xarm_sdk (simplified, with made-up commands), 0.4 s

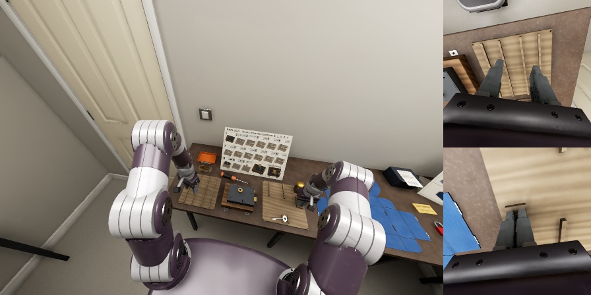R 482 -338 934, 1 0 -100, -2 100 0, 8. L 379 260 1046, 0 0 -100, 33 94 0, 46. Base. Camera 23 17 1748, 69 16 -70, 22 -98 0
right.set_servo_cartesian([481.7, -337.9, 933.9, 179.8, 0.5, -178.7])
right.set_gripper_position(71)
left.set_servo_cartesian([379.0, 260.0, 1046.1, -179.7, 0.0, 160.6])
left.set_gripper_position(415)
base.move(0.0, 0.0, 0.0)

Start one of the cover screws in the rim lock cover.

right.set_servo_cartesian([478.1, -317.8, 1002.9, 179.9, 0.6, -170.9])
right.set_gripper_position(4)
left.set_servo_cartesian([378.8, 259.9, 1046.2, -179.7, 0.0, 160.6])
